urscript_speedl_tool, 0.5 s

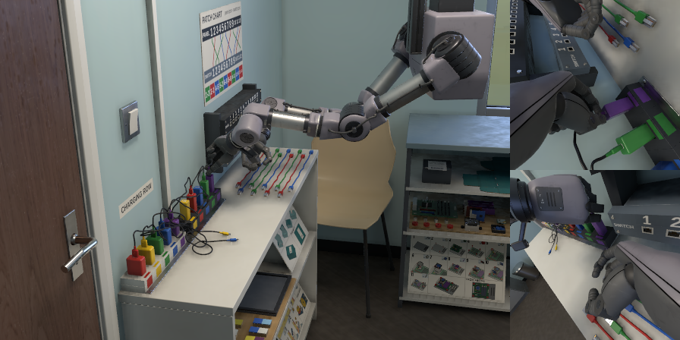R 3 694 1957, 40 50 -76, -90 35 -25, 9, tips 15 29 109, 22 63 110, 5 44 74, -11 40 66, -27 37 60. L -167 674 1888, -75 65 -9, -2 -16 -99, 0, tips 20 -39 124, 21 -52 120, 5 -47 118, -11 -32 67, -26 -32 61. Base. Camera 785, -1 34 94, 100 3 0

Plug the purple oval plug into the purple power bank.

speedl(in_tool([0.000, 0.000, 0.000, 0.00, 0.00, 0.00]), a=5) # right
rq_move(230) # right
set_thumb([0.000, 0.000, 0.000]) # right
set_index([0.000, 0.000, 0.000]) # right
set_middle([0.000, 0.000, 0.000]) # right
set_ring([0.000, 0.000, 0.000]) # right
set_little([0.000, 0.000, 0.000]) # right
speedl(in_tool([0.007, -0.001, 0.003, 0.00, 0.00, 0.00]), a=5) # left
rq_move(255) # left
set_thumb([0.000, 0.000, 0.000]) # left
set_index([0.000, 0.000, 0.000]) # left
set_middle([0.000, 0.005, -0.003]) # left
set_ring([0.000, 0.000, 0.000]) # left
set_little([0.000, 0.000, 0.000]) # left
set_base([0.000, 0.000, 0.000])
